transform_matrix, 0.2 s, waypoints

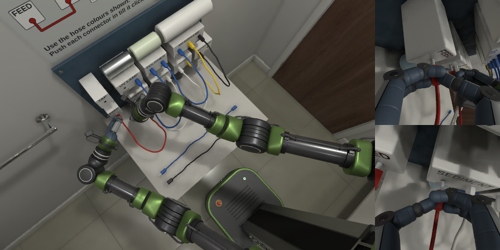R 782 190 201, 58 -8 -81, 27 -92 28, 0, tips 0 -9 129, 12 -3 127, -12 14 131. L 789 280 204, 59 -76 -27, -26 -49 83, 0, tips 0 8 129, 12 2 128, -12 -15 132. Base. Camera 417 254 991, 20 -20 -96, -65 -76 2
right matrix: 0.767 0.268 0.583 0.782 0.382 -0.921 -0.079 0.190 0.515 0.284 -0.809 0.201; gripper: 0.000; thumb: 0.000 -0.009 0.129; index: 0.012 -0.003 0.127; middle: -0.012 0.014 0.131
left matrix: 0.766 -0.258 0.589 0.789 0.419 -0.494 -0.761 0.280 0.488 0.830 -0.270 0.204; gripper: 0.000; thumb: 0.000 0.008 0.129; index: 0.012 0.002 0.128; middle: -0.012 -0.015 0.132
base: 0.000 0.000 0.000

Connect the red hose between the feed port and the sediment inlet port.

right matrix: 0.767 0.268 0.583 0.786 0.382 -0.921 -0.079 0.191 0.516 0.283 -0.809 0.201; thumb: 0.000 -0.005 0.128; index: 0.012 -0.002 0.126; middle: -0.012 -0.001 0.121
left matrix: 0.765 -0.257 0.590 0.791 0.420 -0.495 -0.761 0.280 0.488 0.830 -0.271 0.204; thumb: 0.000 -0.003 0.125; index: 0.012 0.008 0.122; middle: -0.012 0.010 0.110
